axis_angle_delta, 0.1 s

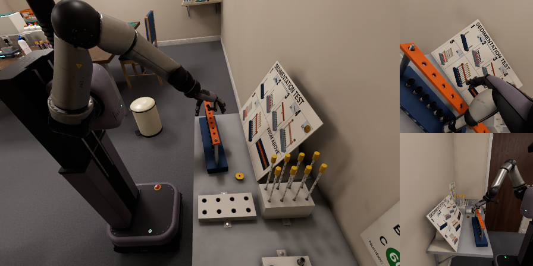R 471 -1 975, 2 -1 -100, 100 9 2, 81, tips 13 -10 103, 20 89 104, 5 89 105, -8 34 55. Base. Camera 470 -620 1437, -6 74 -67, 100 -1 -9

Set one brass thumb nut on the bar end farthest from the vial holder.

gripper: 7.6; thumb: 0.0 1.0 0.1; index: 0.0 -1.1 0.1; middle: 0.0 -0.8 0.0; ring: 0.0 0.0 0.0
base: 0.0 0.0 0.0
